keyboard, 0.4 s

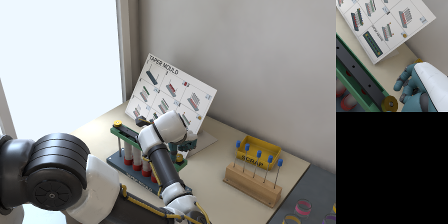R 42 763 868, 0 100 1, 38 0 92, 22, tips 16 21 106, 17 72 108, 6 44 74, -10 40 66, -21 39 59. Base. Camera 1729, 1 56 83, 100 -1 0

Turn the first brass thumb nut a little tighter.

> a39 r7 w33 q16
